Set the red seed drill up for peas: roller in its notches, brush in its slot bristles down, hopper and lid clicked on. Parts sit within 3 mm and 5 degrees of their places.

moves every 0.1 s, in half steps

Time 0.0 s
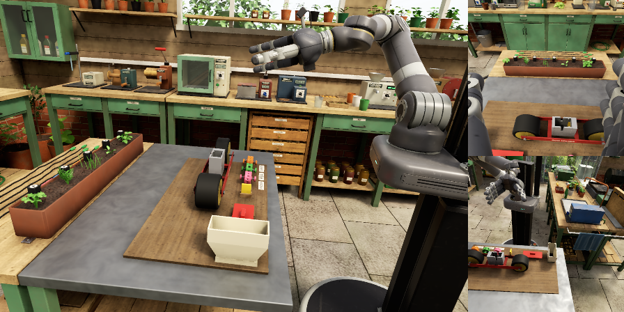C521 R518512468404529503505505600152t500408676i530590678m500590678r470590678e645486543

hold
Ri500503499r500503499
Ri500513494r500513494
Ri500520490r500520490
Ri500528482r500528482
Ri500522485r500522485
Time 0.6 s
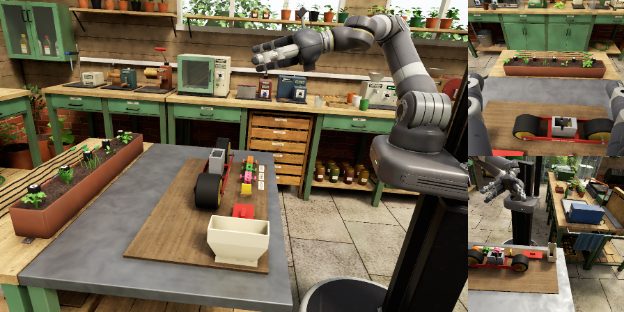C521 R518512468404529503505505600152t500407676i530613666m500590678r470613666e645486543

Ri500515489r500515489
Ri500508494r500508494
hold
Rt500501500m500499500
R500508500499500494500t500509500m500491500
R498520499496498485500t500512500m500488500
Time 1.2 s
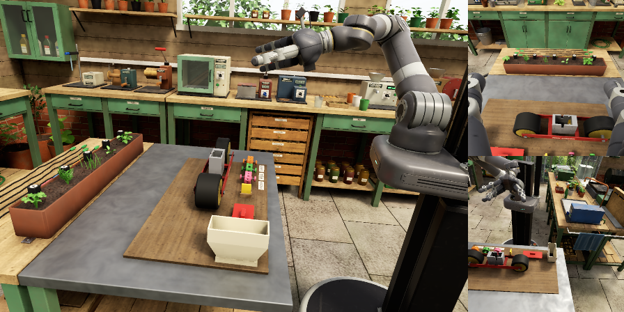C521 R518513468405532503505506600149t500412677i530625657m500585679r470625657e645486543

R495532497494496477500t500511500m500489500
R495540497490496470500t500509499m500490499
R499542494489496466500t500508499m500489499
R500542494491496465500t500507500m500489500
R503542495493496465500t500507500m500488500
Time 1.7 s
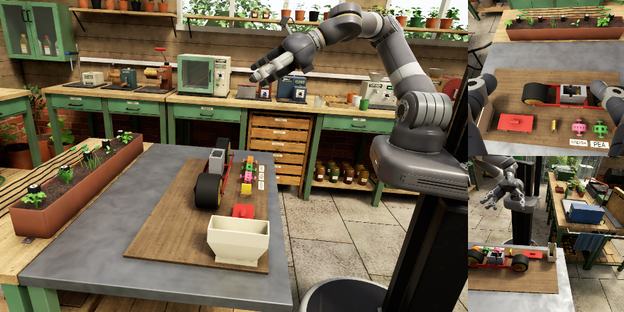C521 R517525467419559496504513599119t500425676i530625657m500567678r470625657e640486544

R505542497493498465500t500507500m500488500
R507540496492500463500t500508500m500488500
R509540496494500462500t500508500m500488500
R512540497495500464500t500508500m500490500
R514538498497500464500t500509500m500495500
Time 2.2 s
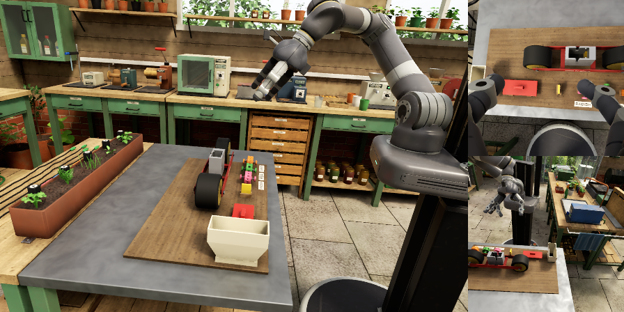C521 R521537466444583491509516598091t500436676i530625657m500550678r470625657e631485542

R516536500497502464500t500509500m500496500
R516534500497502464500t500510500
R519534501499504463500t500510500
R519534503501506465500t500502500i500499501m500493500r500499501
R522532505501506465500t500515498i500496503m500473495r500496503
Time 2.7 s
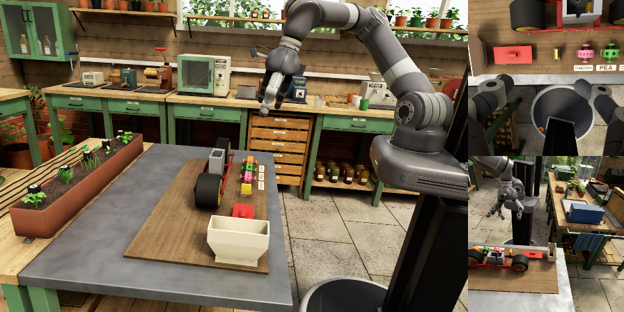C521 R527547466475597492518513598075t500446676i530625657m500545678r470625657e621481536

R524530506503508464500t500501500i500499500m500498500r500499500e461490477
R523528509506510466500t500503500i500501499m500507501r500501499
R523528511506512466500t500498500
R524526512506512467500
R524524514509514469500m500503500
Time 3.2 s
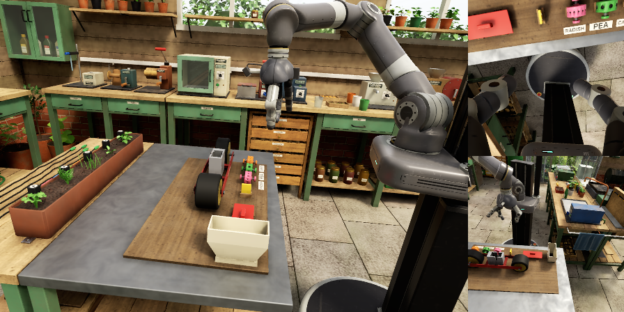C521 R534555469507600497531501595073t500450676i530625657m500547679r470625657e611478529

R525524516511516470500
R523524517513518472500e462496475
R520524520514520474500
R518524522516522475500
R517524525518524481500
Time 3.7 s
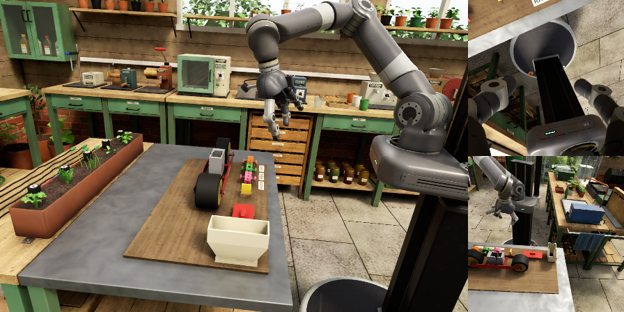C521 R541562475532594506547479586074t500450676i530625657m500547678r470625657e601476522

R513524526519526485500
R509524529519526487500
R506524530522526490500e481504490
R503526528522528496500
R500528531523528502500
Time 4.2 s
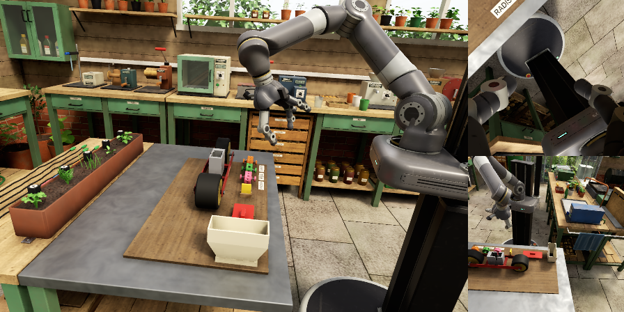C521 R543569483543589514565459564074t500450676i530625657m500547678r470625657e596477519

R495530530522526505500
R491530529521526509500
R487530530522526513500e498508509
R485532529520524515500
R482534527518524520500
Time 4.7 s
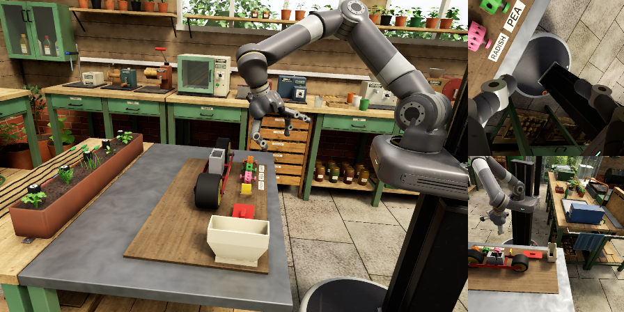C521 R539578492537590521582457537074t500450676i530625657m500547678r470625657e595479519

R480532526516522523500
R483526521513518519500
R489518513510512514500
R490514509507506511500
R491512506504506509500
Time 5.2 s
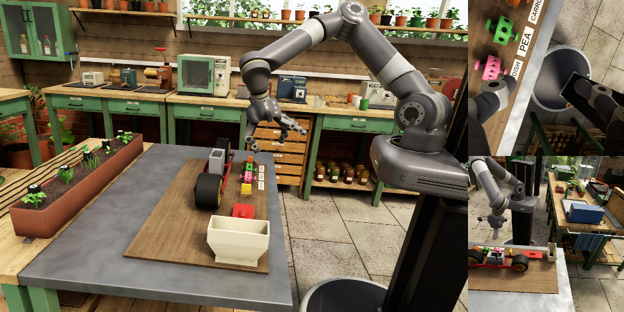C521 R535584496527593526592467521074t500450676i530625657m500547678r470625657e596479521

R495516505504506507500e500472467
R493516506506504509500e503432415
R494514501506504509500e498426389
R495510503502506508500e500436386
R490504511501506510500e503450400
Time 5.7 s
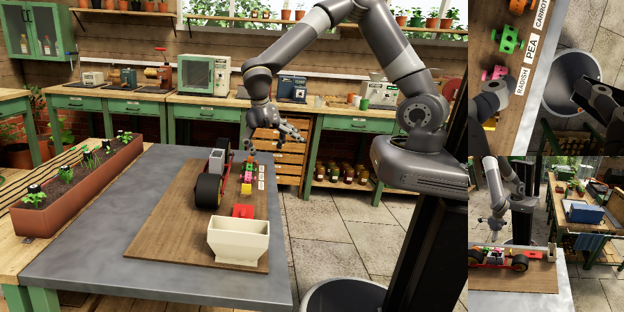C521 R533588498522593529595473515074t500450676i530625657m500547678r470625657e595466500

R490502509503504512500e504468427
R493506506504504509500e500480444
R495510505504504507500e497486447
R495510505502504508500e496488443
R493510506502504508500e495490441
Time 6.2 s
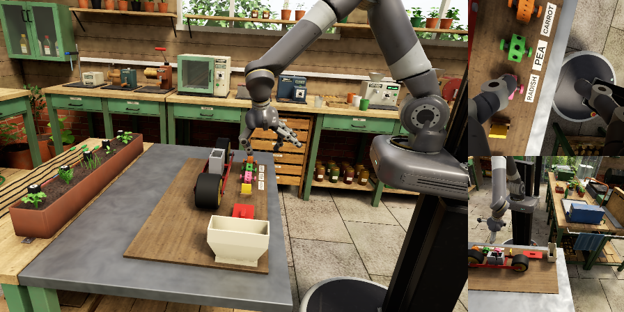C521 R531590500515594530598481510074t500450676i530625657m500547678r470625657e595460482

R491510506504506509500e494494437
R491512506505506511500e494496436
R491512506503504512500e492498438
R494512508503504512500e491500442
R494512508504506509500e490504447
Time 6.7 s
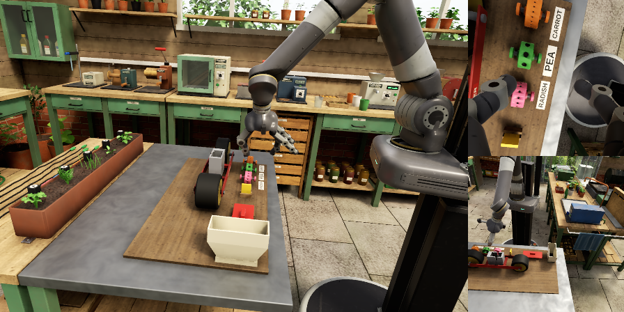C521 R528594501507594532599491504074t500450676i530625657m500547678r470625657e593459466

R489514507505506511500e490508445
R487520507504506515500e487512435
R486524510505508519500e486516431
R486522510505508519500e487518439
R488522509504506517500e487518450
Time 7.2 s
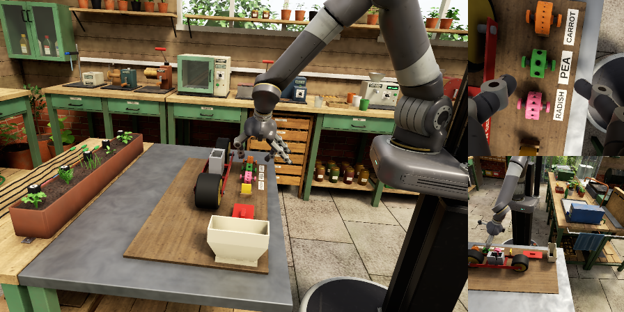C521 R525599503496593536600505498074t500450676i530625657m500547678r470625657e589463449

R489516507503504514500e491514463
R495506503502502508500e496508483
hold
hold
hold
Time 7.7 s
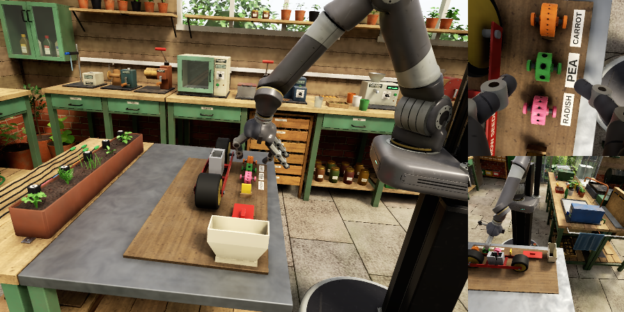C521 R523601504491592537599512496074t500450676i530625657m500547678r470625657e588465444

R498522507500502500500t500503500m500495499
R496542516t500515498i500495504m500477496r500495504e463532491
R493550520t500506500i500499501m500492499r500499501e456538489
R492546518500502500500t500500501i500501499m500503500r500501499e459536494
R496540517t500495501m500511502e466534496
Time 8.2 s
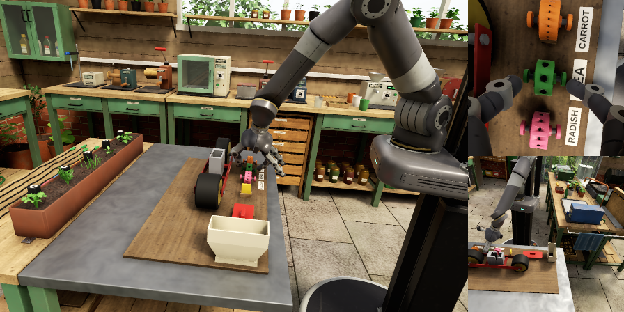C521 R521612508492592537599511494060t500456676i530624658m500539677r470624658e579472442

R495532514e474528496
R498518507500500500500
hold
hold
Rt500499500
Rt500504500m500496500
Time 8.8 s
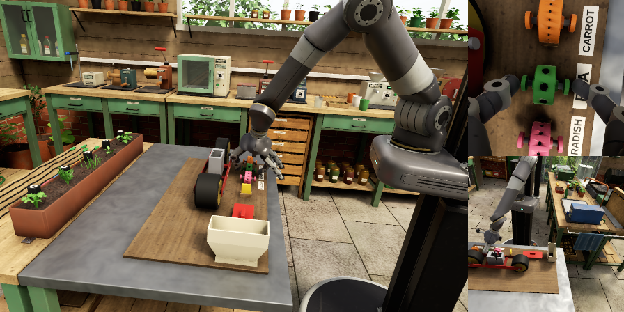C521 R521615510492592537599511494067t500454676i530625657m500544678r470625657e575476442

Rt500502500m500499500
Rt500510498i500497503m500485497r500497503
Rt500524494i500493506m500465489r500493506
Rt500503500i500499500m500498500r500499500
Rt500511498i500499500m500485497r500499500
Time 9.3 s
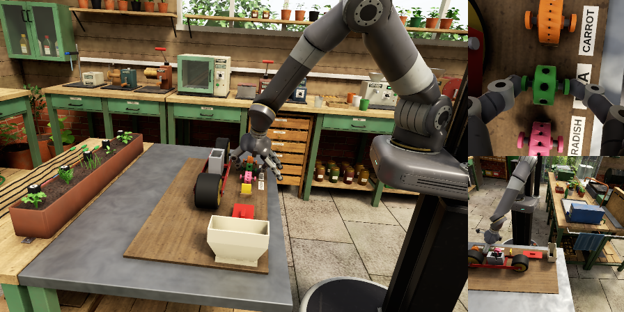C521 R521615510492592537599511494055t500459675i530621660m500537677r470621660e575476442

Rt500525494i500496503m500463488r500496503
Rt500539486i500494505m500444473r500494505
R500496500i500492506r500492506
R500470500t500540485i500492506m500444472r500492506e514490484
R500442500i500492505r500492505e529482468
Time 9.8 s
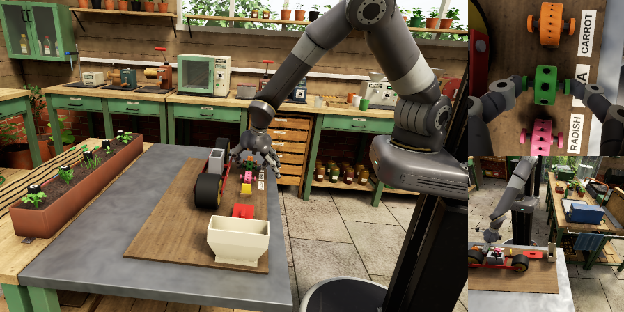C521 R521611510492592537599511494052t500461675i530613666m500536677r470613666e577475441

R497418497502500500500t500539486i500492505r500492505e541474467
R495406495501500498500i500492505r500492505
R490400492501500498500i500492505r500492505
R484398487503500497500i500492504r500492504
R474402480i500491504r500491504
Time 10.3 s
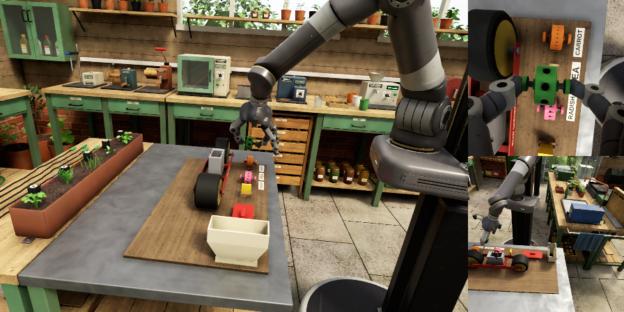C521 R518584507493592538599510494052t500461675i530601673m500536677r470601673e590466435

R464408472
R451426461503502497500i500495503r500495503
R437448448
R424482439503500497500
R422510437
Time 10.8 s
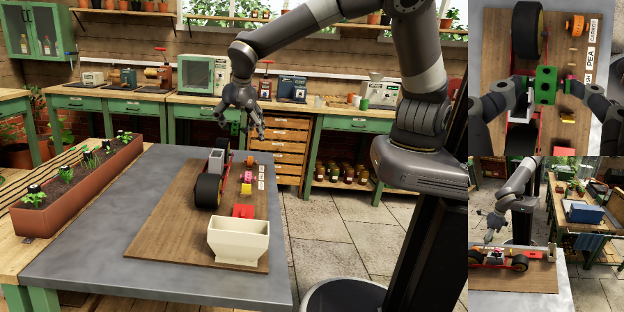C521 R502571494495591540600508494052t500461675i530595676m500536677r470595676e590469429

R430532444502500500500
R442544451502500500500
R458544463
R471536476
R487520491
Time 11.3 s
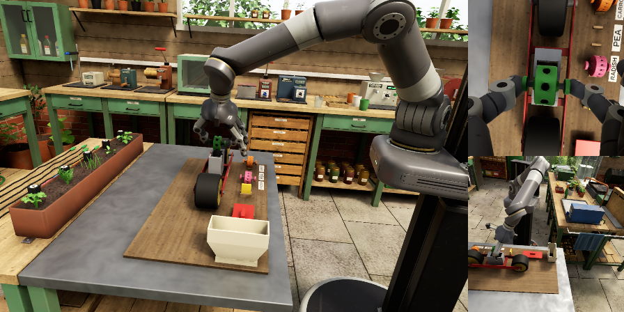C521 R490581483496591542600507494052t500461675i530594677m500536677r470594677e579482423

hold
hold
hold
R500506500501500498500
R498514500500500494500e485510508
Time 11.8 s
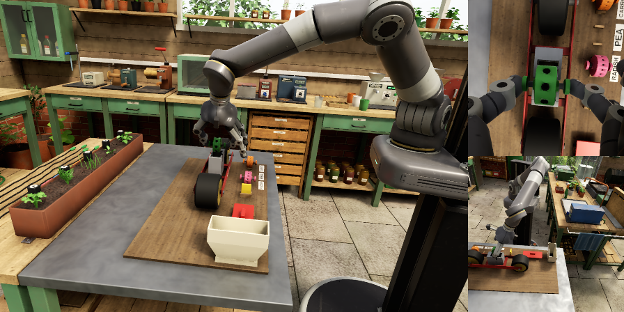C521 R490582483497591542600506494052t500461675i530594677m500536677r470594677e578483422

R498522500
R500528502
R502534500
R500536500
R500536500
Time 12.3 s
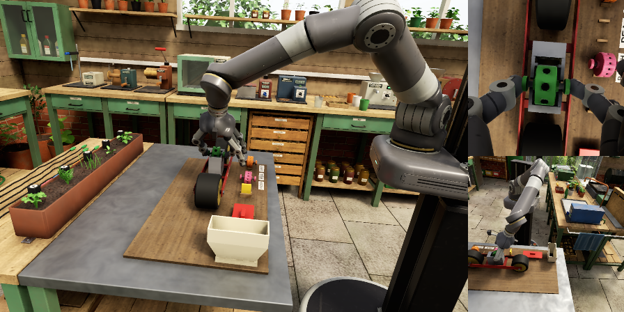C521 R489591483498591542600505494052t500461675i530594677m500536677r470594677e575487423

R500532502
R500524500
R500516500
R502510500
R502506500
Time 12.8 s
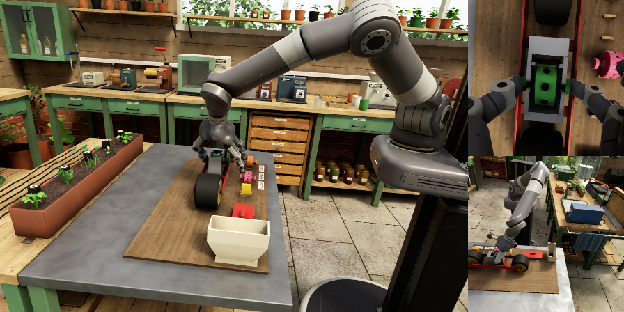C521 R489596483498591542600505494052t500461675i530594677m500536677r470594677e573489422

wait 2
Rt500520495m500469491
Rt500501500m500499500
Rt500498500m500501500
Rt500497500m500502500
Rt500497500m500502500
Rt500494500i500509496m500506500r500509496
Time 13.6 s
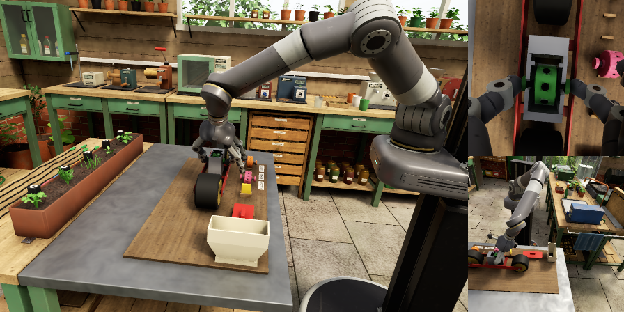C521 R489597483498591542600505494059t500458675i530594677m500540678r470594677e573490422

Rt500493500i500517491m500507500r500517491
Rt500496500i500521487m500505500r500521487
Ri500520486r500520486
Ri500514489r500514489
Ri500509493r500509493
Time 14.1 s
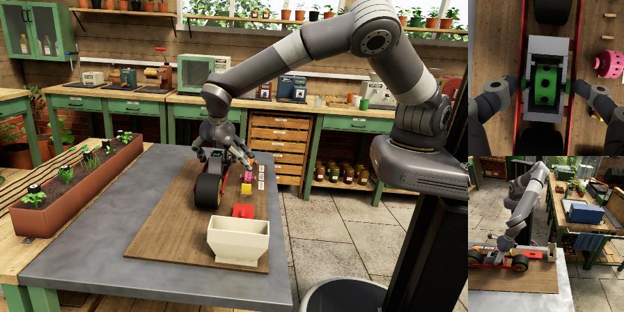C521 R489597483498591542600505494069t500453675i530620660m500545678r470620660e573490422

Ri500505496r500505496
Rt500500501
Ri500501499r500501499
hold
hold
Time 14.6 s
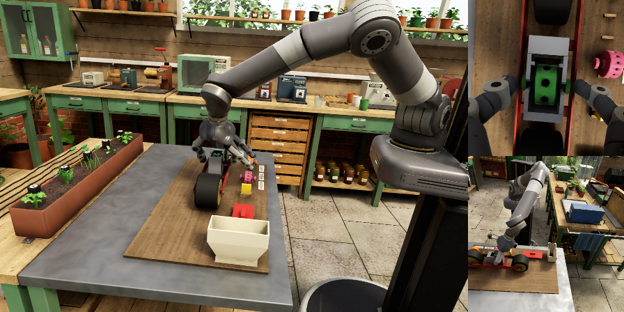C521 R489597483498591542600505494069t500453676i530624657m500545678r470624657e573490422

hold
hold
R500472500t500503500m500498501
R501446498500496498500t500511500m500489501
R513448493501482498500t500512499m500488500
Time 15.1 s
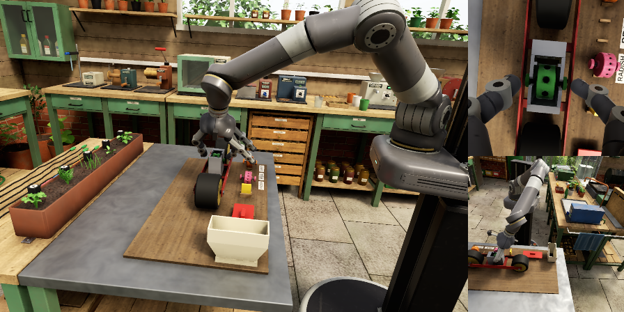C521 R490589483497591541600504497059t500458676i530624657m500540679r470624657e575487423

R522466490503470497500t500512500m500488500
R529478484503466495500t500513500m500487500
R532484481503464495500t500512500m500488500
R534486481503464495500t500505499i500499501m500492498r500499501
R536488480503466495500t500517495i500495504m500475491r500495504
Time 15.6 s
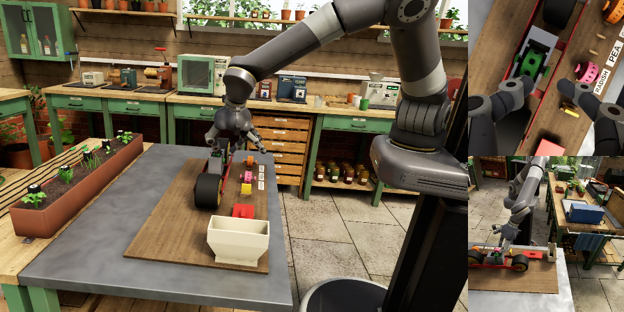C521 R498584478487590541595500531028t500472676i530624658m500523677r470624658e588474423

R534492481503464495500t500504499i500501500m500493498r500501500
R534494481503464495500t500516495i500496503m500479492r500496503
R536496480503466495500t500496502i500503498m500511505r500503498
R536498478503466495500
R536500478503464495500
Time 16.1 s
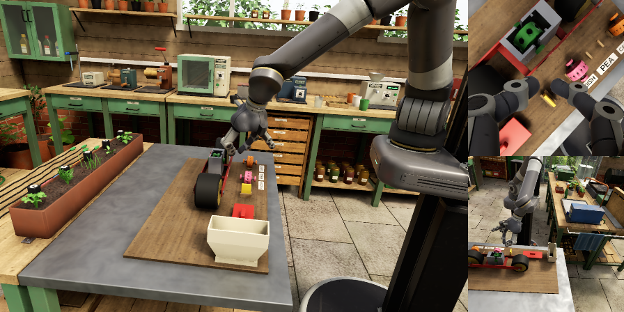C521 R508583472476590537578495562018t500478675i530625657m500519677r470625657e600464426

R536502480503464495500
R537506482503464495500
R534510481503466495500m500501500
R532514481503466495500
R530518482500464494500
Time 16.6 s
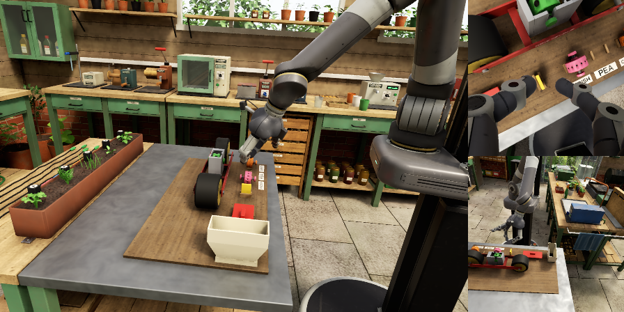C521 R517585466468590530552490585024t500476676i530624658m500522678r470624658e610457432

R529522484500464494500
R524526490503466495500
R518530491503466497500
R513532493501468496500
R508526498501476496500
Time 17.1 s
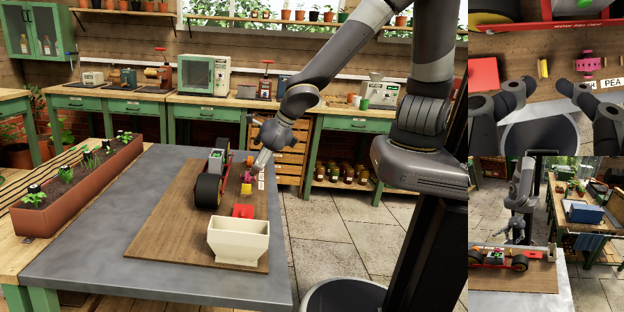C521 R522593464464591522522486597024t500476676i530624658m500523678r470624658e610454438

R502520501500482498500
hold
R500502500500498500500
hold
hold
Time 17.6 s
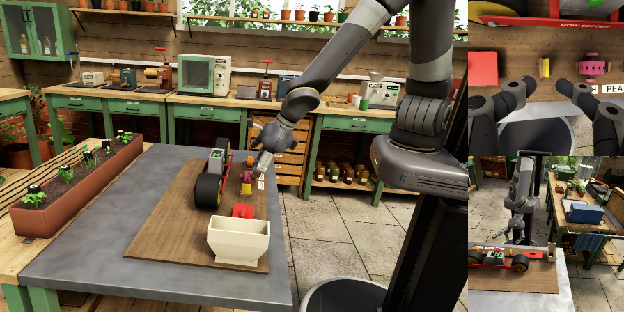C521 R523595463463591520516485598024t500476676i530624658m500523678r470624658e608455440

hold
hold
hold
R493522506t500501500m500498500
R486544512t500503499m500494498
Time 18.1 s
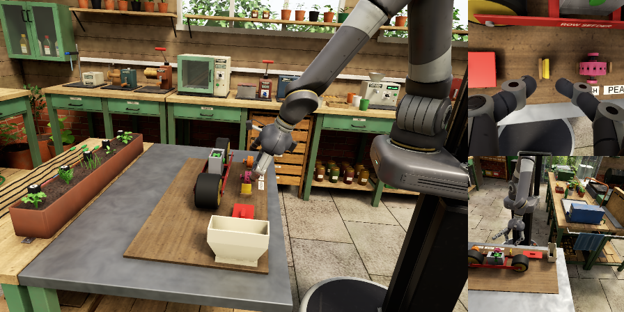C521 R522599464463591520516485598023t500476676i530624658m500522678r470624658e606456440

R483550513t500514495i500497502m500478491r500497502
R484546510t500504499i500500499m500493498r500500499
R486542512t500513495i500498502m500481492r500498502
R488534509t500495503i500503497m500511505r500503497
R493518504
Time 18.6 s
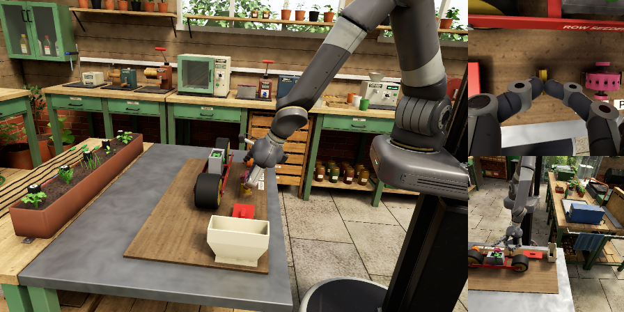C521 R518609467463591520516485598000t500485672i530619662m500507673r470619662e593463438

Rt500492504i500505496m500515507r500505496
Ri500503497m500508503r500503497
Rt500498500m500502500
Ri500505496r500505496
R500500500500500498500i500503497r500503497
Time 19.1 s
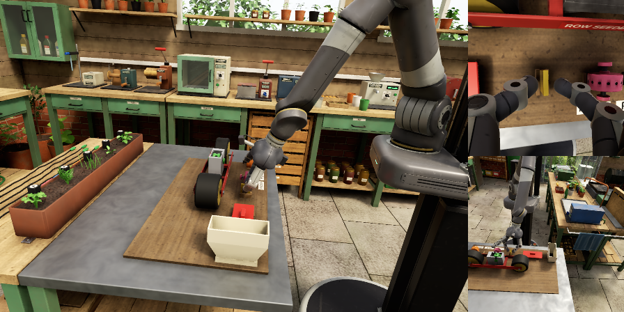C521 R518610467463591519516485598019t500478676i530619662m500520678r470619662e592463438

Rm500499500
Ri500505496r500505496
Ri500508493r500508493
R500500500
R498500500i500504496r500504496
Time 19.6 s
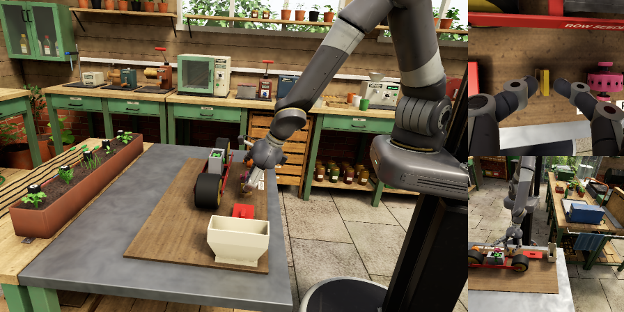C521 R517610467464591519516485598019t500478676i530625657m500520678r470625657e592463439

R496500501
R496500499
hold
hold
hold
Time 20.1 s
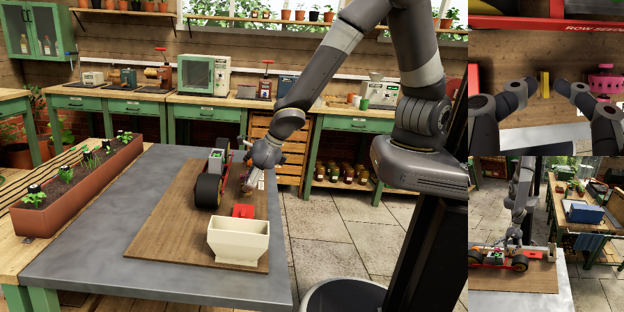C521 R517610467464591519516485598019t500478676i530625657m500520678r470625657e592463439

hold
hold
hold
hold
Rt500504500m500495500
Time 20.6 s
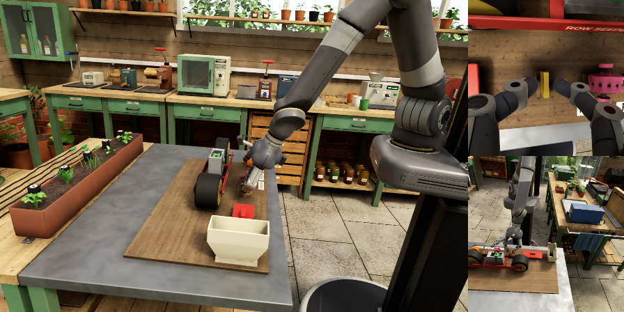C521 R517610467464591519516485598018t500478676i530625657m500519678r470625657e592463439

hold
Rt500504500m500495500
Rt500504500m500495500
Rt500504500m500495500
Rt500504501m500495500
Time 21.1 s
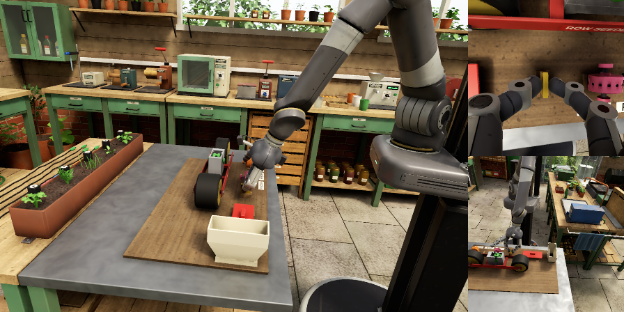C521 R517610467464591519516485598006t500483676i530625657m500513678r470625657e592463439

Rt500504501m500494500
Rt500502499i500499501m500494498r500499501
Rt500507496i500495505m500487493r500495505
R500500500500498500500t500512494i500493506m500479489r500493506
R500492500t500514493i500493506m500480489r500493506
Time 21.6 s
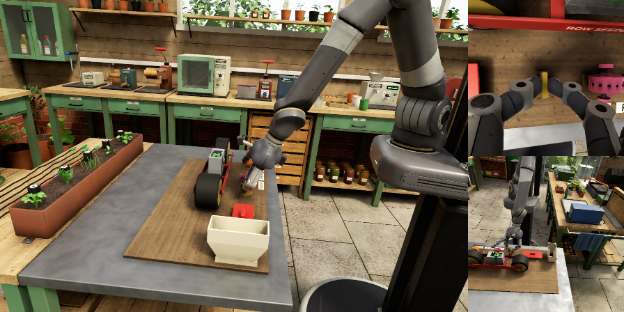C521 R517610467464591519515485598001t500485675i530620661m500509678r470620661e592463439

R500466502t500514494i500492506m500480490r500492506
R499440502i500492506r500492506
R497420503i500492506r500492506e558460535
R492408508500502500500i500492505r500492505e562460542
R482406519i500492505r500492505e558468541
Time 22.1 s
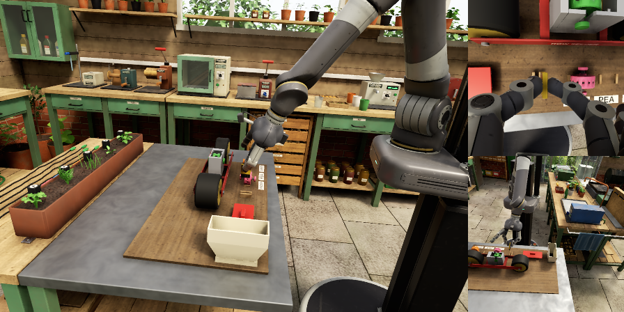C521 R515590468463591519515486598001t500485675i530608670m500509677r470608670e605455446

R473410525i500493504r500493504e542476537
R460418537i500492504r500492504
R450432548
R438454557i500494503r500494503
R433476562i500494503r500494503
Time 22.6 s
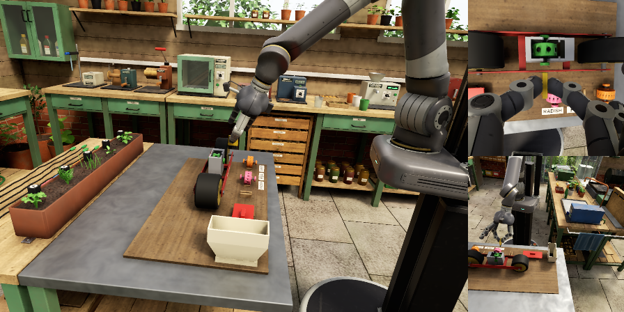C521 R502572481464591519515486598001t500485675i530599675m500509677r470599675e608452455

R435500560
R444518554
R460528537
R478528520
R492516508
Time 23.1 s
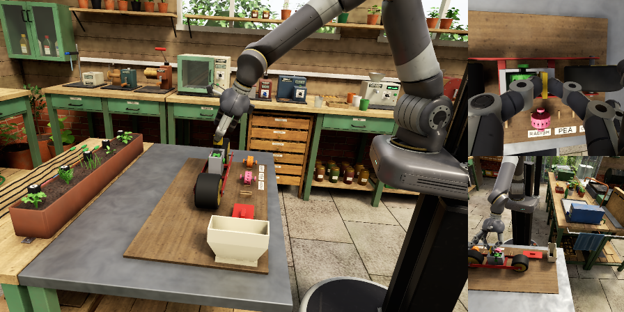C521 R491577491464592519515486598001t500485675i530595676m500509677r470595676e595458458

R499504502
hold
hold
R502502500
R502506501496500499500
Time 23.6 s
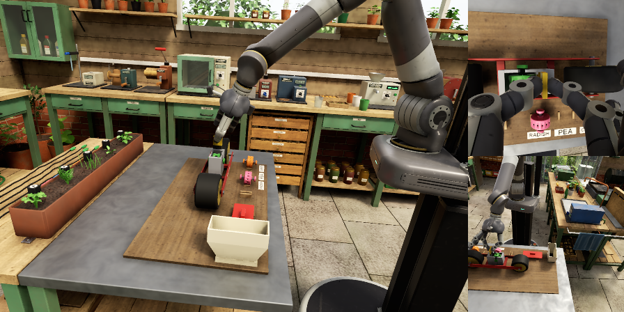C521 R491578492464591519515486598001t500485675i530595676m500509677r470595676e594458458

R504508501492500500500
R505510503492498500500
R502510501
R500510500
R500510500
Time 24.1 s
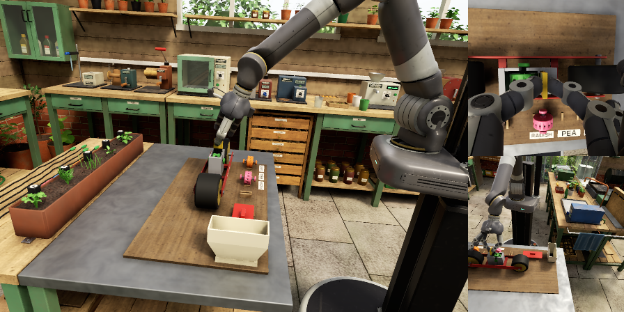C521 R491581492464592515515490598001t500485675i530595676m500509677r470595676e593459461

R500510502
R500510500
R500510500
R502510500
R502510500
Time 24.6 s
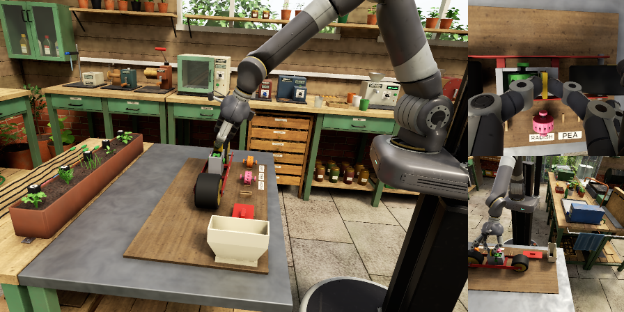C521 R491583492464592515515490598001t500485675i530595676m500509677r470595676e592459462

R500510500
R500512500
R500512500
R500508500
R500504500
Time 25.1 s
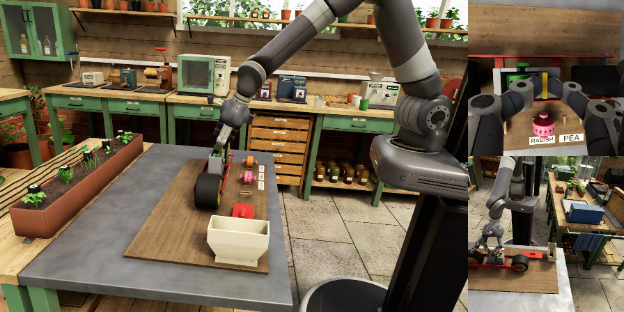C521 R491586492464592515515490598001t500485675i530595676m500509677r470595676e590460462

hold
hold
Rt500513495m500482492
Rt500506498m500492497
Rt500499500m500501500
Rt500498500m500501500
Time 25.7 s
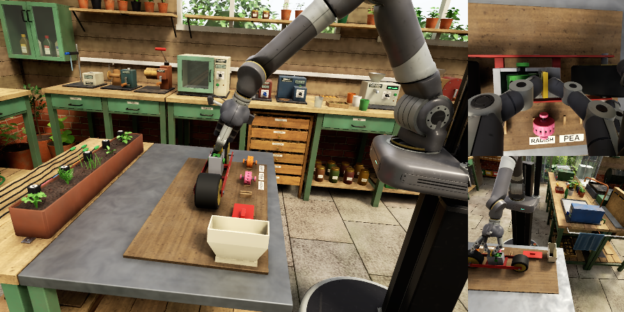C521 R491586492464592515515490598003t500485676i530595676m500510678r470595676e590461462

Rt500497500m500502500
Rt500496499m500503499
Rm500503499
Rt500498500i500505497m500505500r500505497
Ri500517491r500517491
